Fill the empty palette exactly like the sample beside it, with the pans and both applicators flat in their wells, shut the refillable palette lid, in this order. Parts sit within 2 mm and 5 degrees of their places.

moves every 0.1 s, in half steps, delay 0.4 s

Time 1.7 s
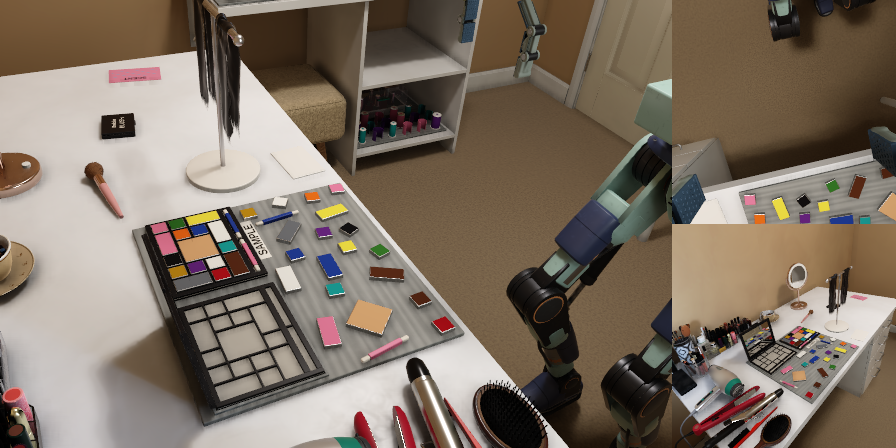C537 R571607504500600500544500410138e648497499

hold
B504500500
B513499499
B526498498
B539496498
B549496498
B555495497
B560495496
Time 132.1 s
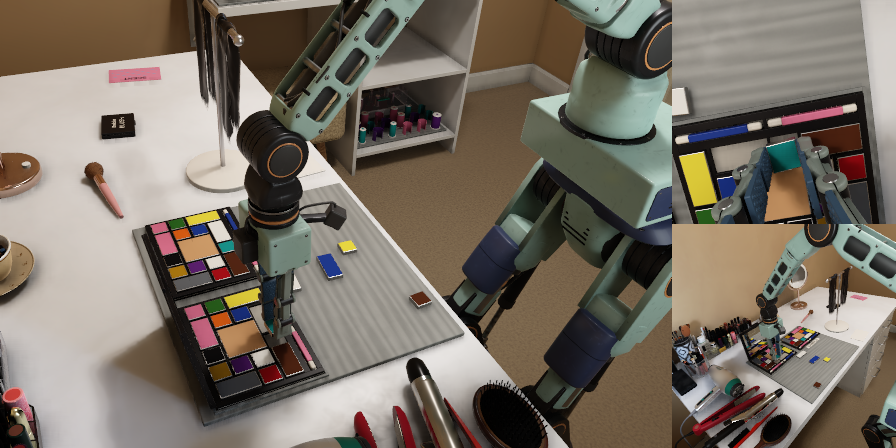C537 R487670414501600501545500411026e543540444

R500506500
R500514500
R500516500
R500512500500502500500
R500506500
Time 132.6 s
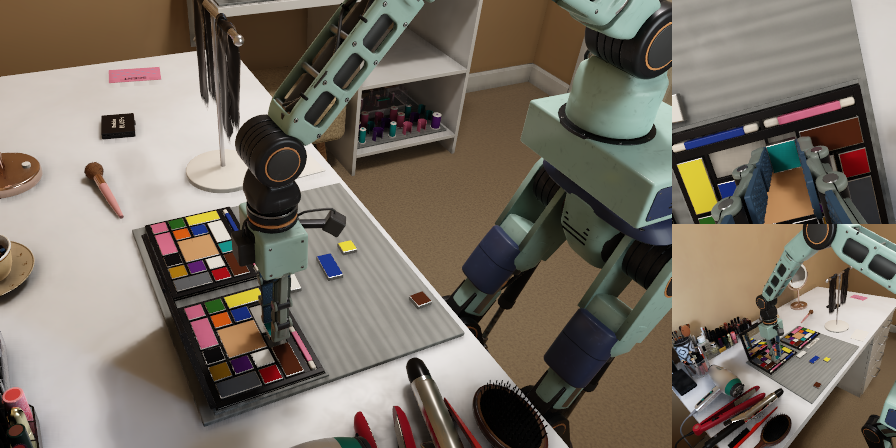C537 R487671414501600501542500409026e542541444

R500504500
hold
hold
hold
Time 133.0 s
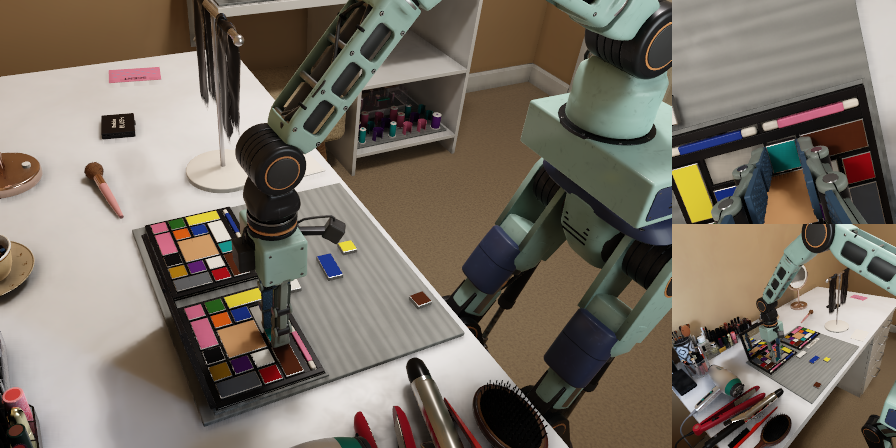C537 R487673414502600501541500409026e542542443

R500500500500500500540
R500500500500500500540
R500500500500500500540
hold
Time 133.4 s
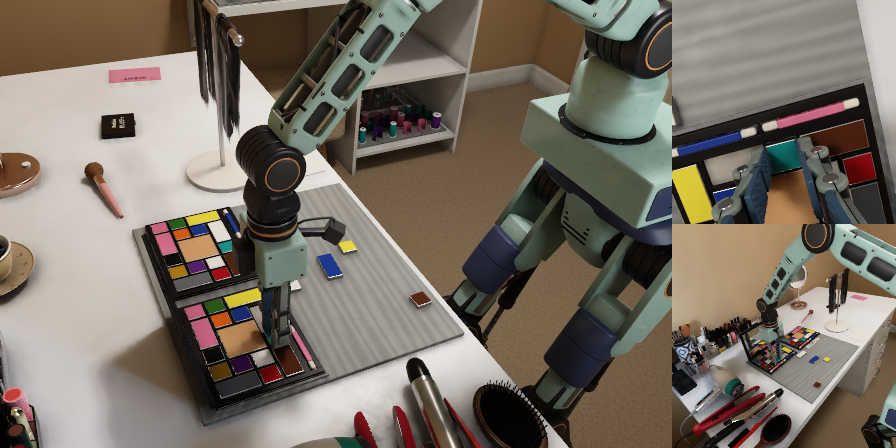C537 R487674414502600501541500409026e542542443

hold
hold
hold
R500488500
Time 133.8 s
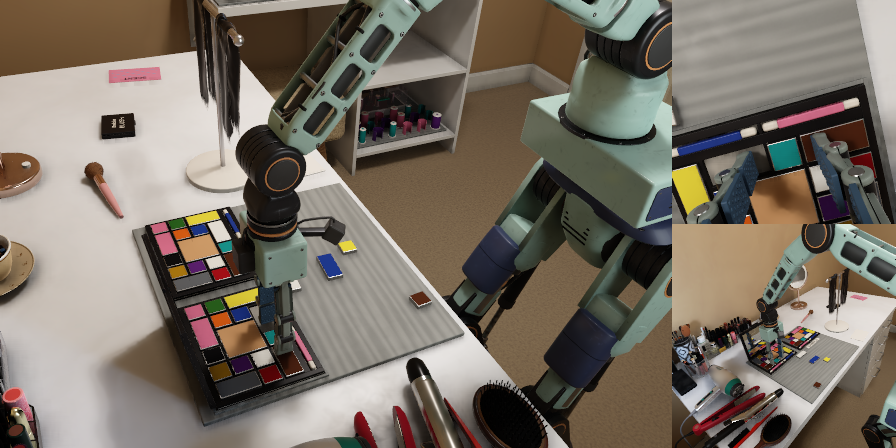C537 R487674414502600501541500409067e542542443

R499474504
R501470518
R503474539500502500500
R505484564500504500500
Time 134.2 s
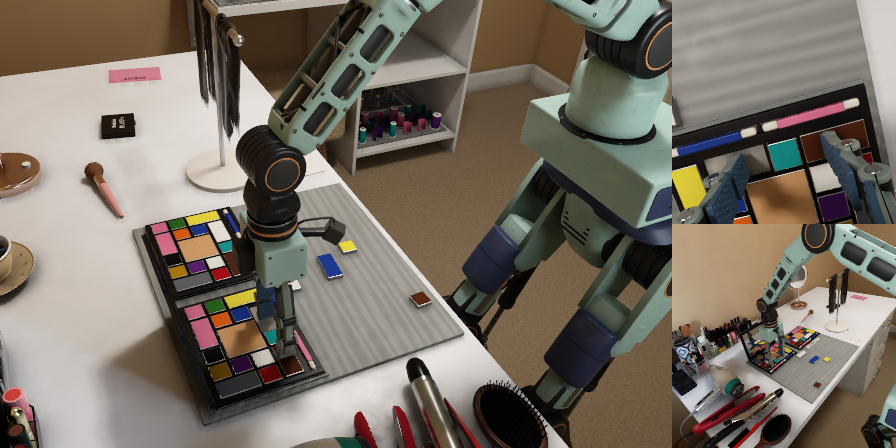C537 R487673414502600501541500409069e542542443

R508492583500506500500
R509500591500506500500
R509502591500504500500
R507506578500504500500
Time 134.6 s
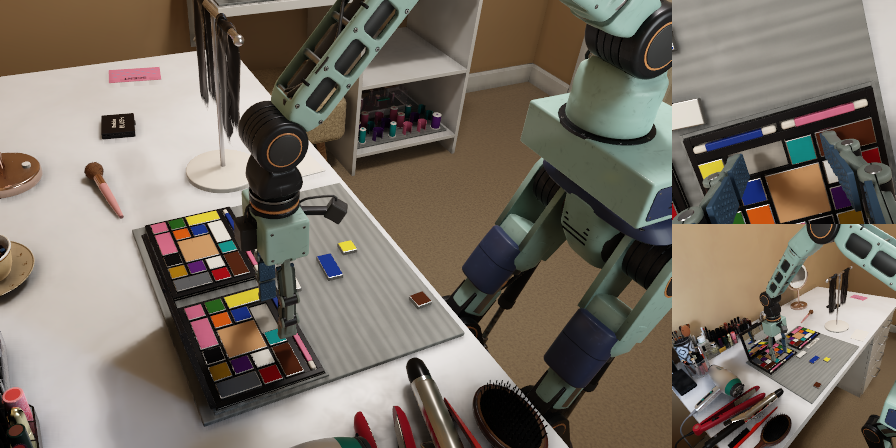C537 R488667422501600501540500408069e544536448

R506508560500504500500
R504510537
R501510520502502500500
R501508508
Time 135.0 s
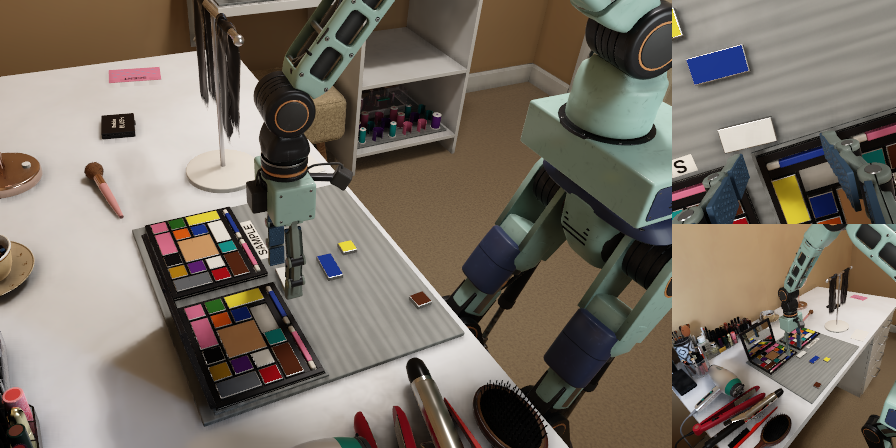C537 R490668441501600500537500407069e543531458

hold
hold
R500514500
R500526500
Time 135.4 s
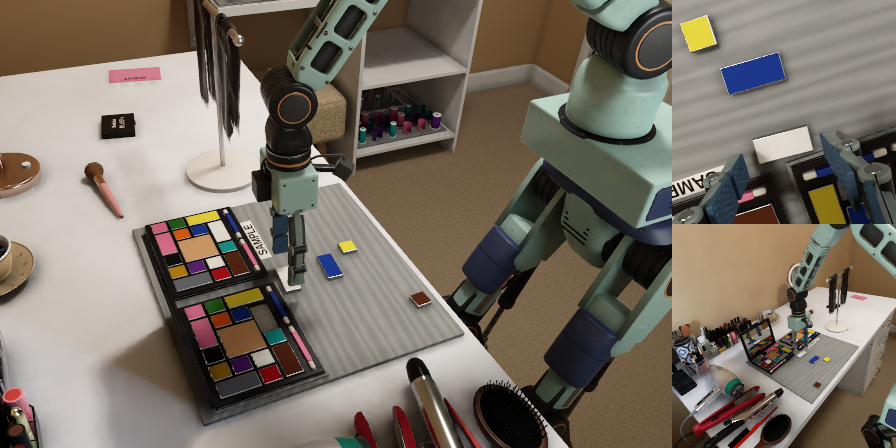C537 R490670447501600500535500406069e543531461

R502528500
R502520500
R500514500
R498510500
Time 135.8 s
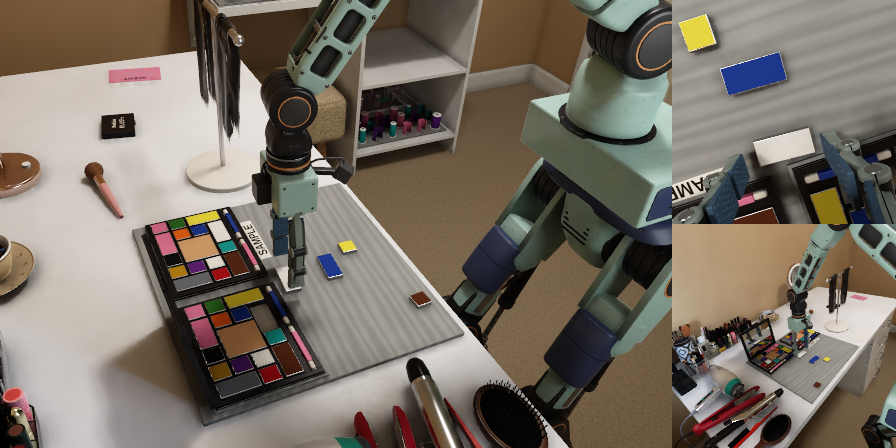C537 R490673447501600501535500406069e541533460

hold
R500500500
hold
hold
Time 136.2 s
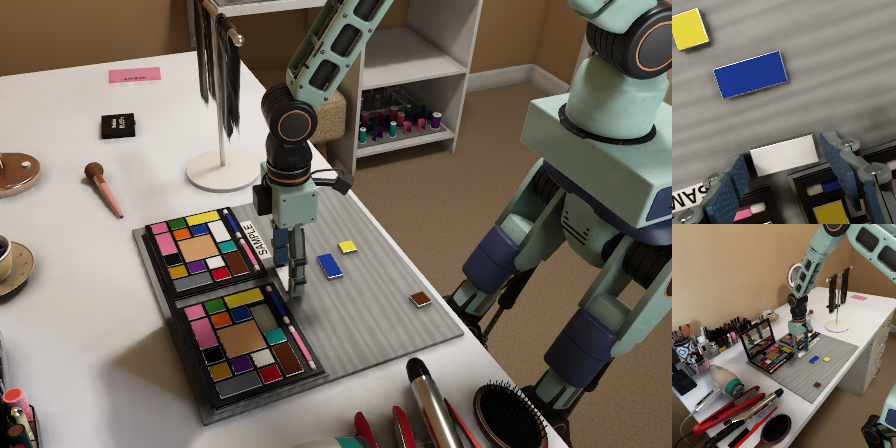C537 R490676447501600501535500406069e540535460

R500500500500500500485
hold
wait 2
R500498500
R500486500
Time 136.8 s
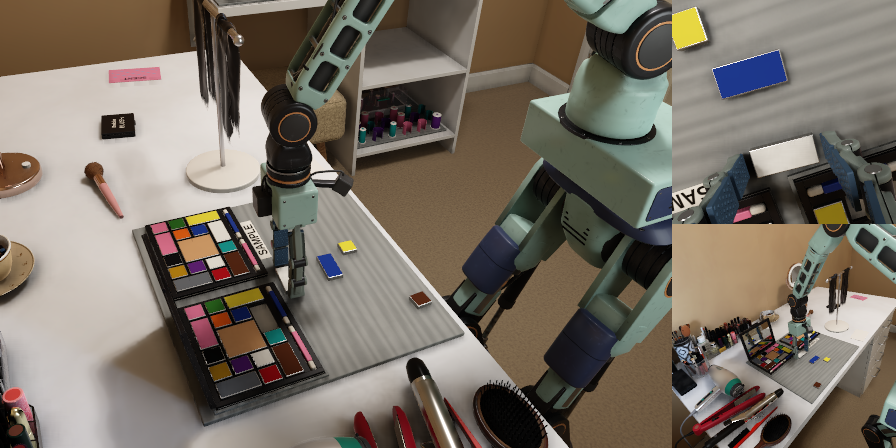C537 R490676447501600501535500406064e540535460

R499472496
R495464483
R488464463500496500500
R477476435500494500500
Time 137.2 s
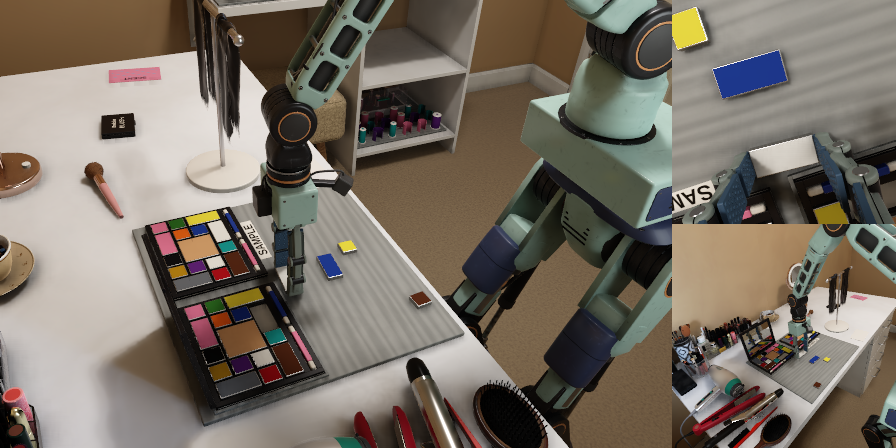C537 R490675447501600501535500406057e540534460

R470492416500494498500
R472504418500494500500
R478508437500494502500
R488512465
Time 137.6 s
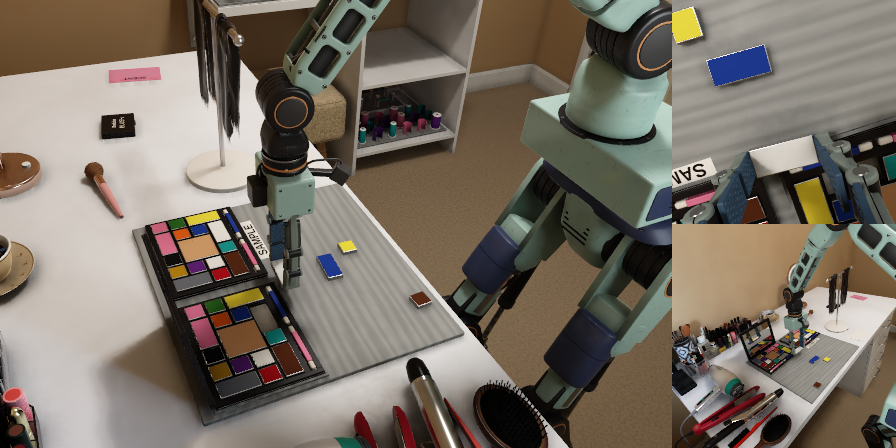C537 R487668439500600500537500407057e543532457

R493516483498496500500
hold
hold
hold
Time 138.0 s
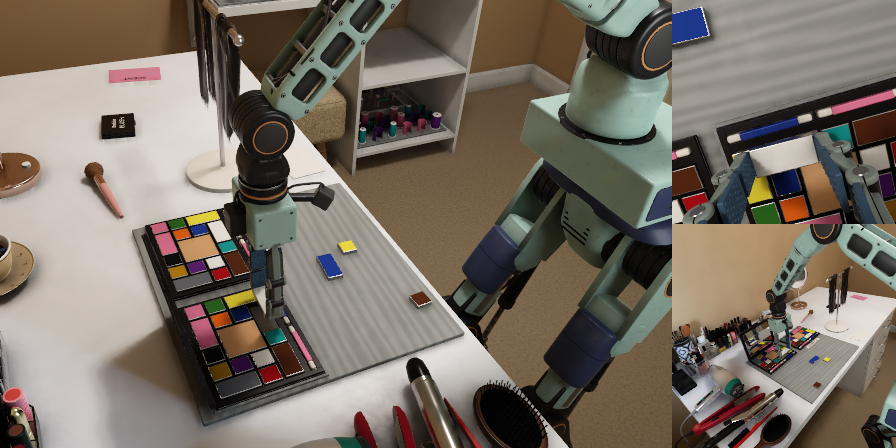C537 R483669425501600501541501409057e541539449

R500500500
R500502500
R500508500500500502500
R502512500
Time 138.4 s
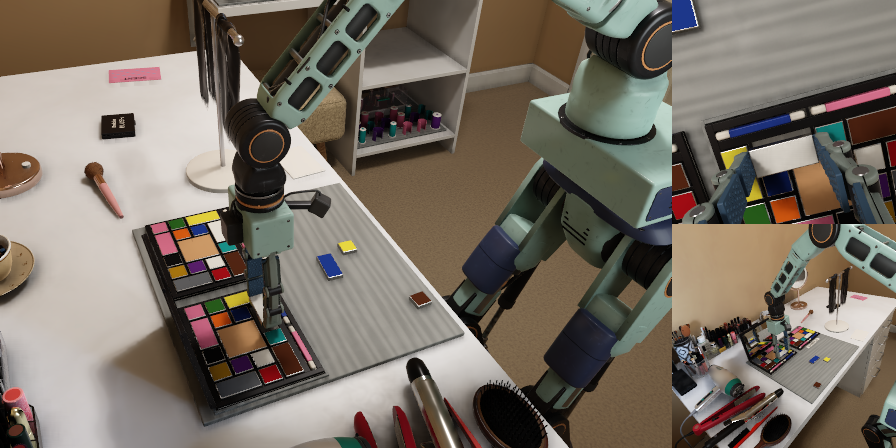C537 R482671424501600500542500409057e540540449

R502512500
R500510500
R500508500
hold
R500502500
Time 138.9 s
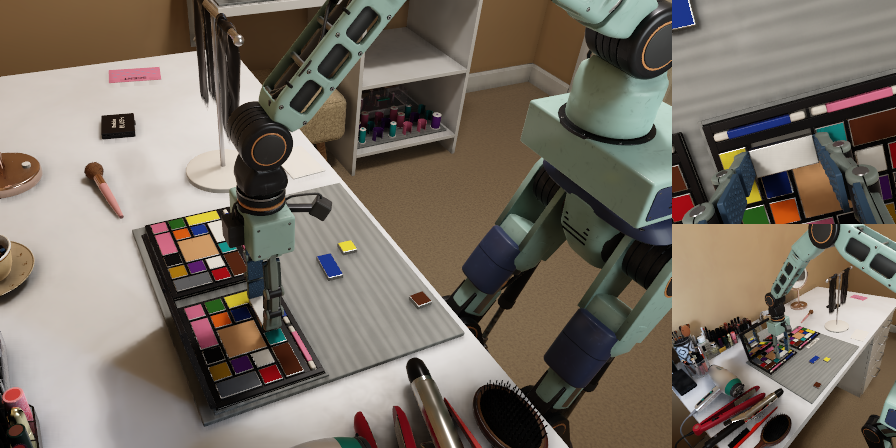C537 R482672424500600500542500409057e540541449

hold
hold
R500500500500500502540
R500500500500500502540
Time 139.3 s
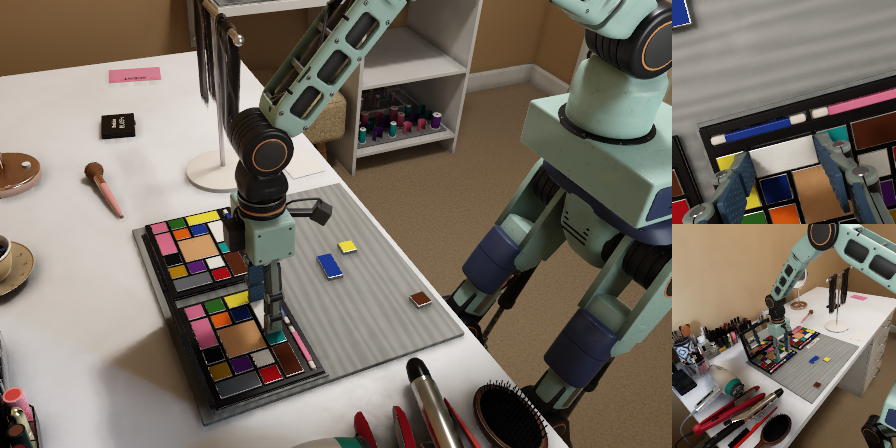C537 R482674424500600500542500409057e539542449

R500498500502500500540
R500498500502500500540
R500500500500500500534
hold
hold
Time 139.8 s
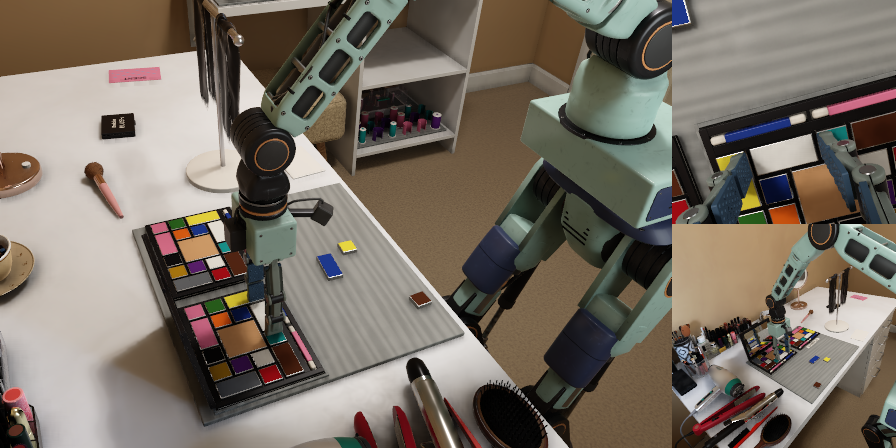C537 R482674424499600500542501409076e540542449

hold
hold
R500498500
R500490500
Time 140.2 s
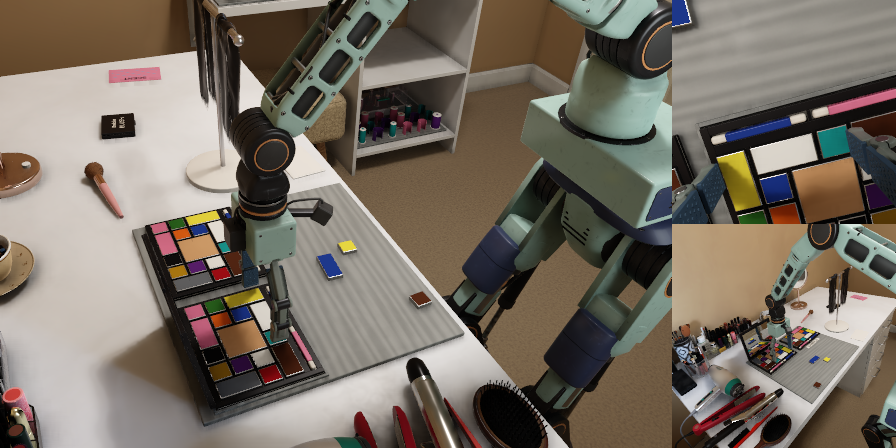C537 R482674424499600500542501409110e540542449

R500478500
R500464500
R503450496
R510436488
R519424473500500498500
R525426464
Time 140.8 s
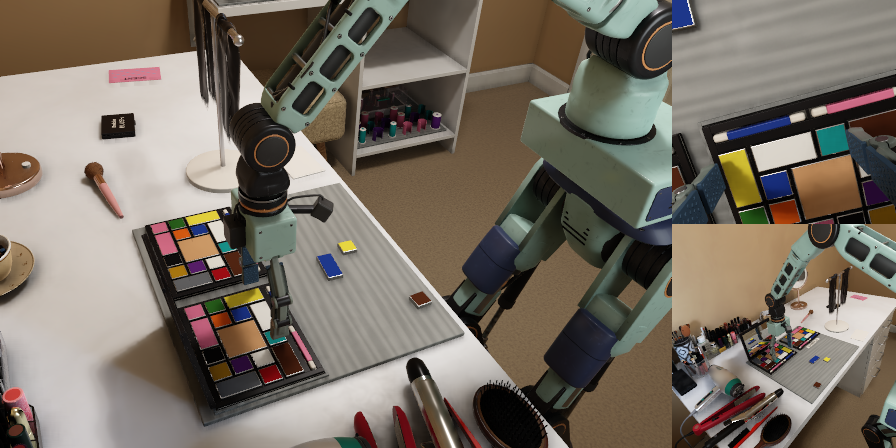C537 R482670424499600500542501409110e541538449

R525442464500500498500
R519462473
R511476484
R506486491
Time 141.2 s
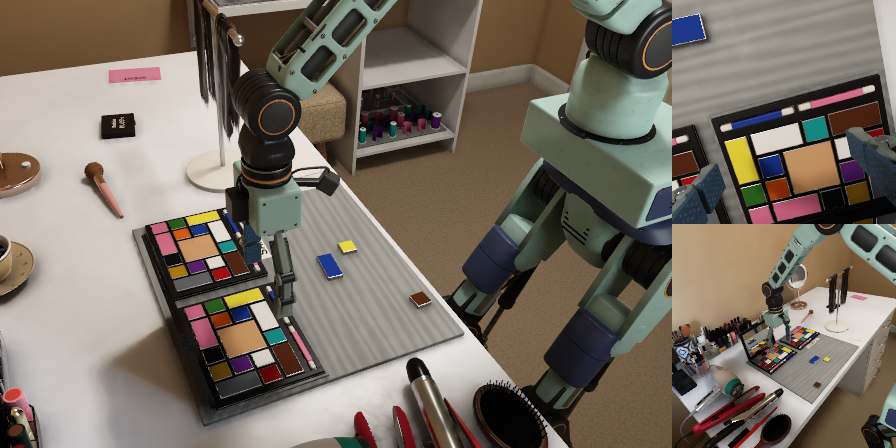C537 R485655420500600500542500409110e548529449

hold
R500500498
hold
hold
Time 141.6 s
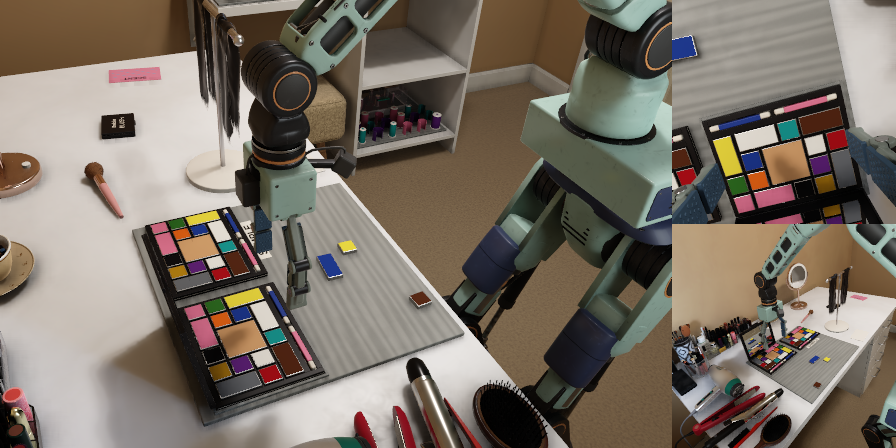C537 R489648415500600500542500409110e551526448

R487490496499500504460
R473476491497500508460
R457462489494500511460
R442452484494500513460
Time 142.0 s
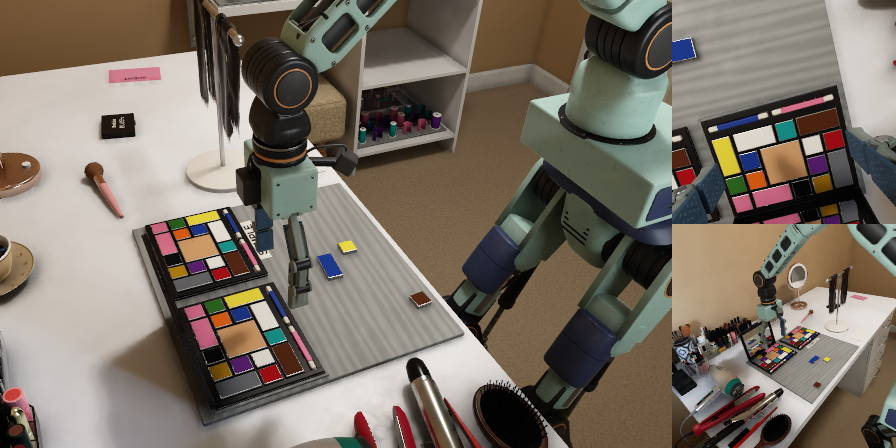C537 R489647415500600500542500409110e551526448

R429446477493500515460
R419444474493500515465
R412446470493500515500
R409460466491500515500
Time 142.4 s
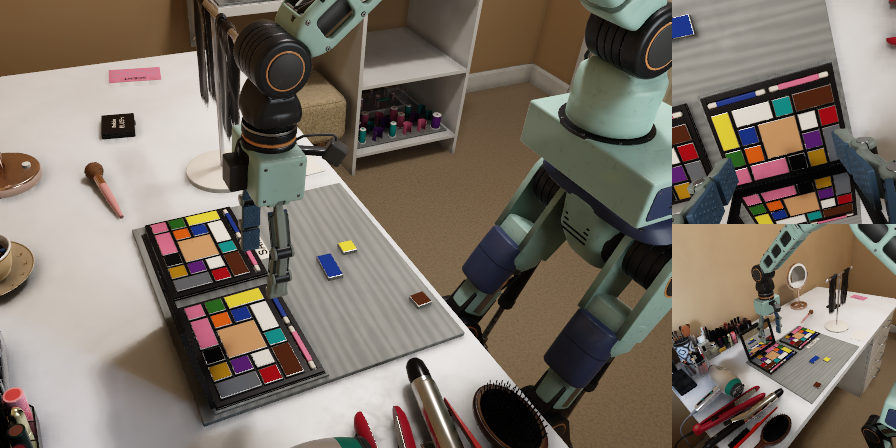C537 R480639412493600497542500409075e552525449

R410488460491500515500
R414516459493500515500
R436538469493500515500
R465548482494500513500
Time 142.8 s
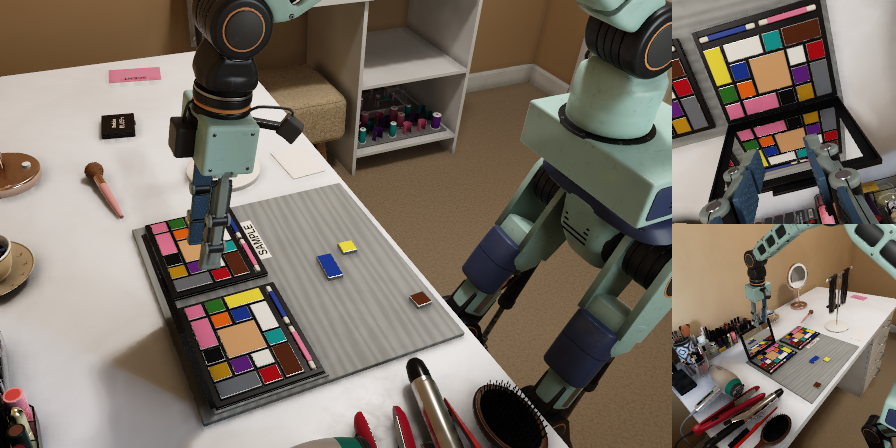C537 R461628405482598491542500409040e548530448

R483540491494500511500
R493528495497500508500
R498514498
hold
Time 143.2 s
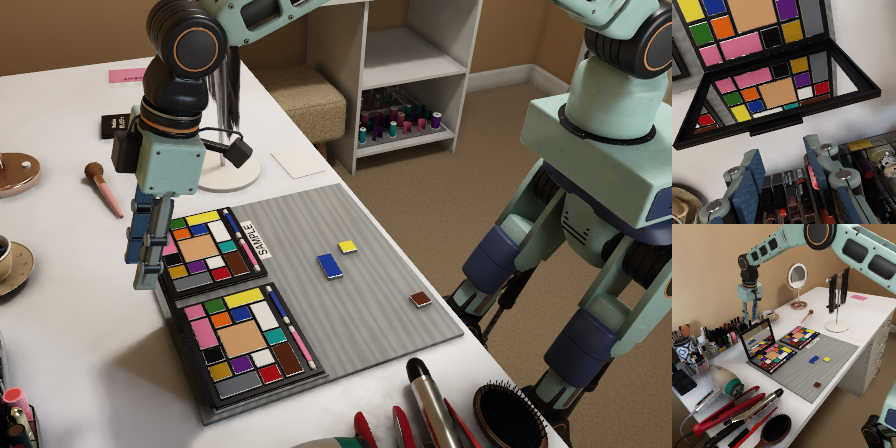C537 R447635399473595487542500409040e541542445

hold
R515504507
R530508515
R543502522
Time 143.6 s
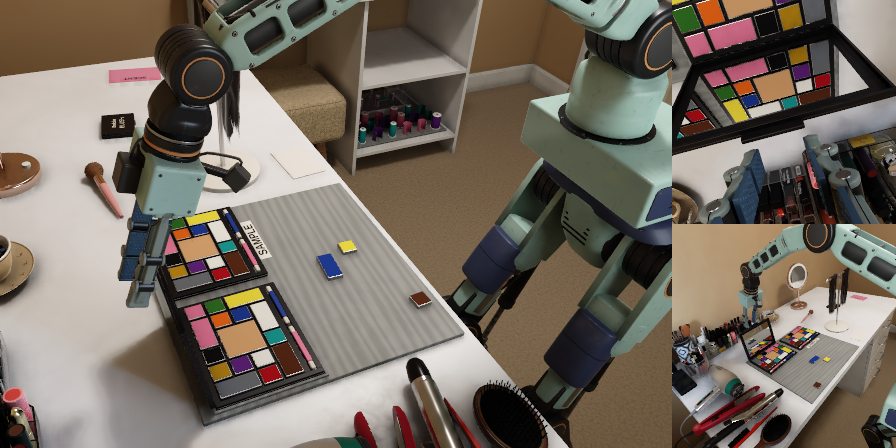C537 R446639398470594486542500409040e541542444

R552496525
R564500531500500498500
R569506532503500494500
R566514532506500491500
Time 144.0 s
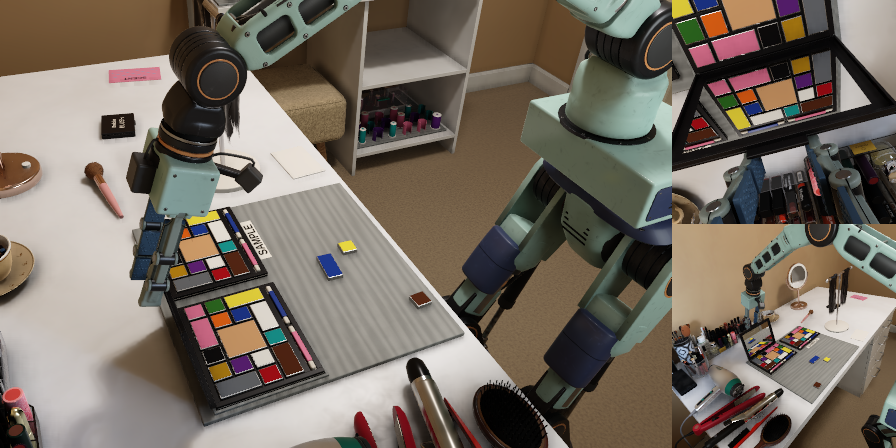C537 R451639401469594486542500409040e544536446

R562520529506500487500
R558524528507500483500
R554530526507500483500
R549538523507500485500
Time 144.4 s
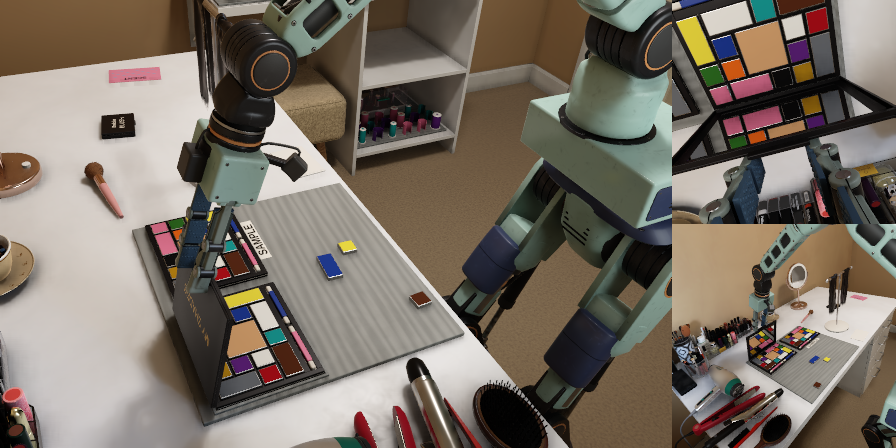C537 R466640408472595487542500409040e551525449

R547544522509500485500
R541552519509500485500
R536558516507500485500
R528558515507500485500
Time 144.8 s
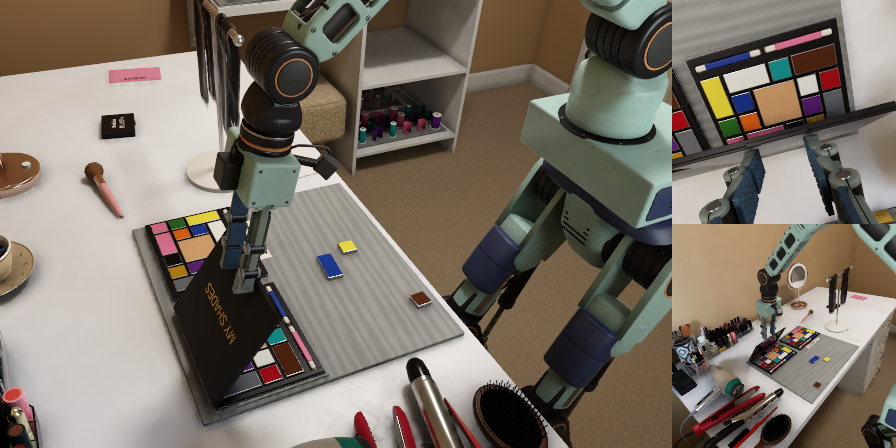C537 R478647414483598492542500409040e552524450

R520556512506500487500
R515550507506500489500
R510540504503500492500
R506530503501500496500
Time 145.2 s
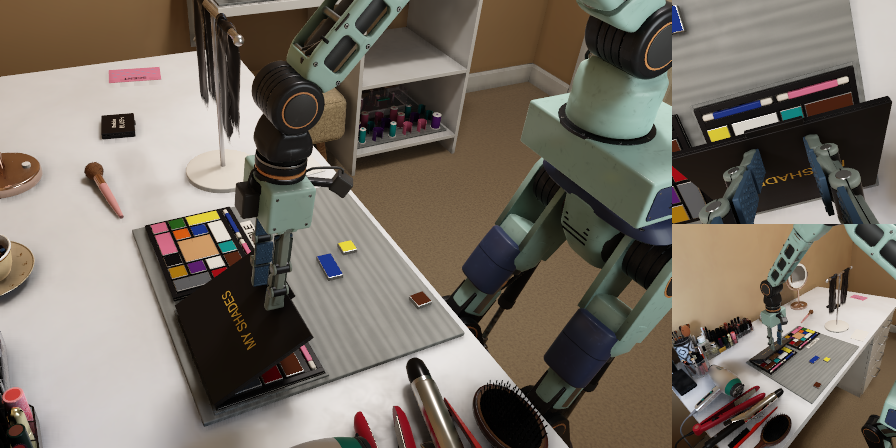C537 R486659418494600498542500409040e548530448

R502520502
R502514500
R502514500
R502512500
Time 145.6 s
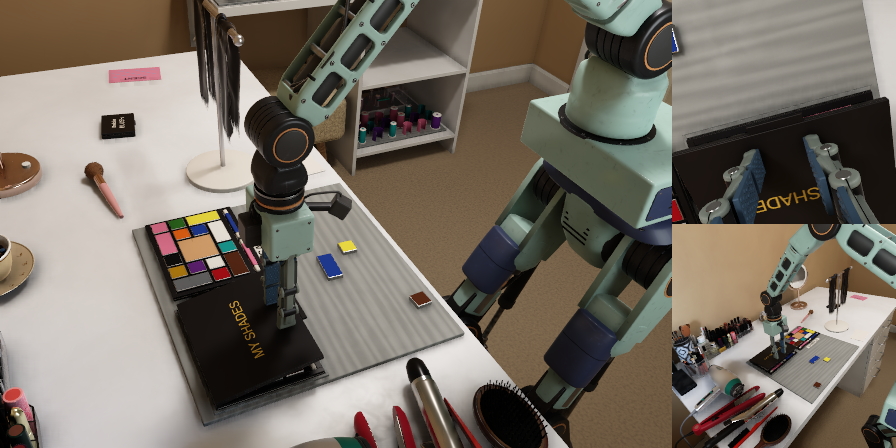C537 R489668419501600500542500409040e544536446

R500510500
R500510500
R500514500
R500518500
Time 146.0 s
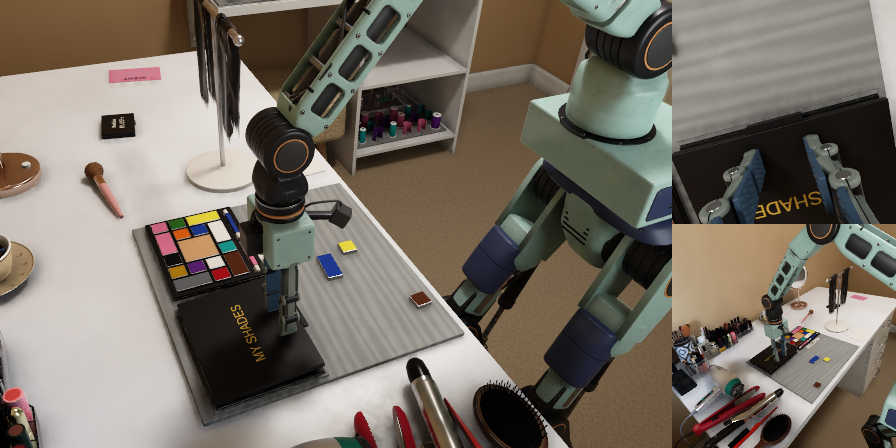C537 R489671419500600500542500409040e543538446

R500520500
R500522500
R500522500
hold
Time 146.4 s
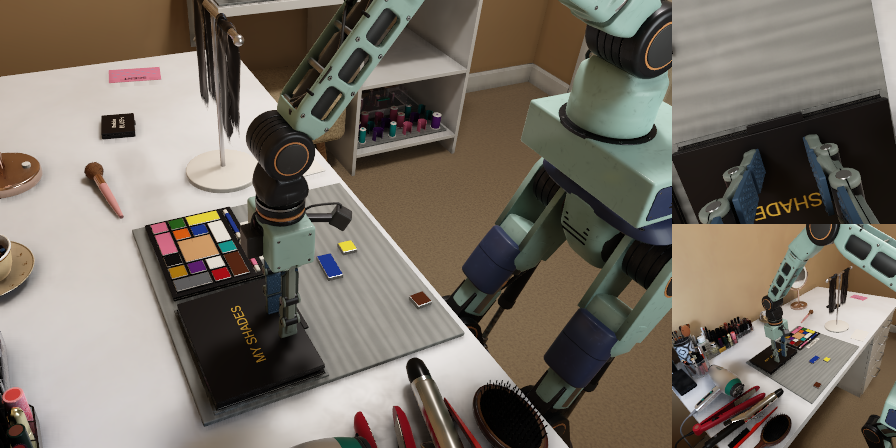C537 R489672419500600500542500409040e543539446

hold
R500502500502500498540
R500484500502500498540
R500458500500500500540
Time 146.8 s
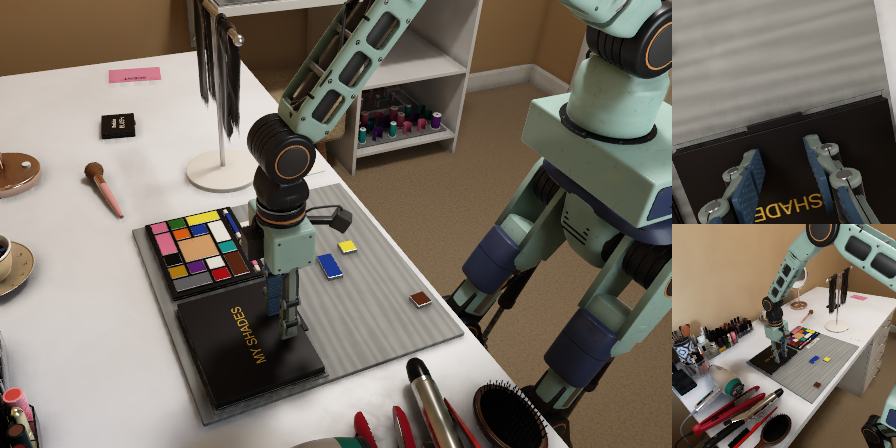C537 R489673419500600500542500409041e542539445

R504438503498500502540
R511434506500500500540
R525438510500500500535
R545446520500500500500
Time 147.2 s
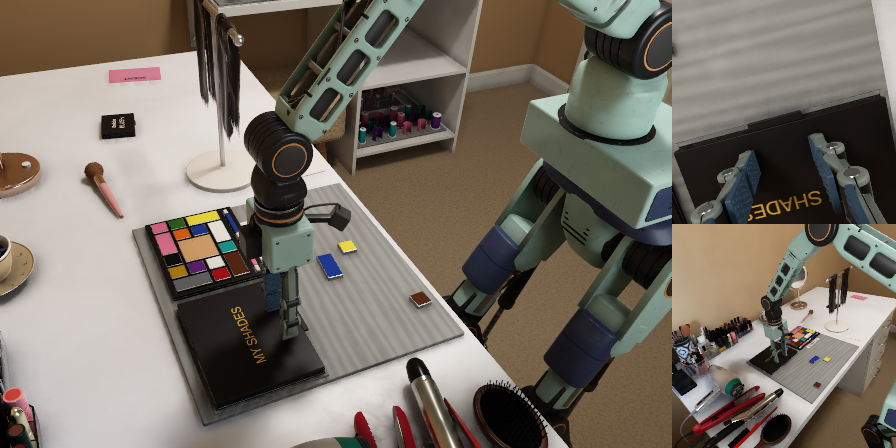C537 R489668419501600501542500409061e544536446

R562456529
R560470529
R547482522
R532490516
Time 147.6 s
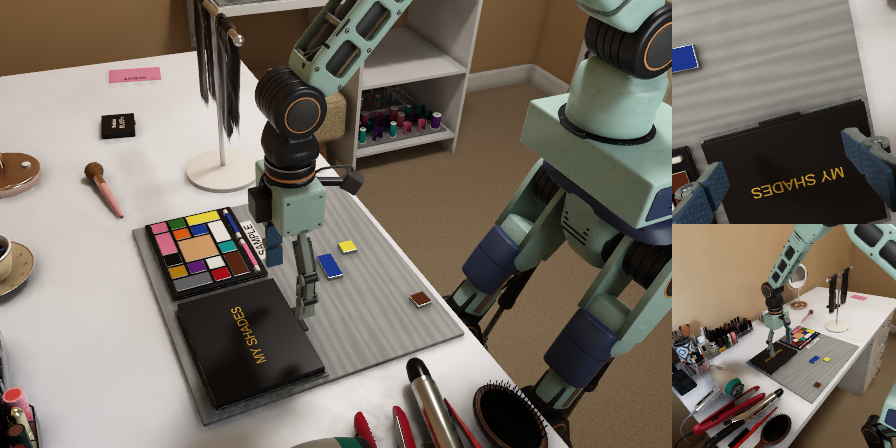C537 R495655421500600500542500409110e552525450

R519494509
R510498504
hold
hold
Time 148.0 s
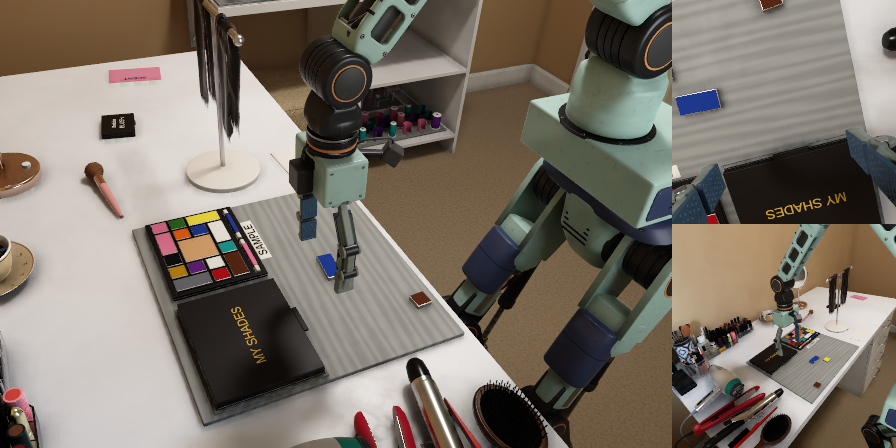C537 R506650427500600500542500409110e559516453

hold
hold
hold
hold
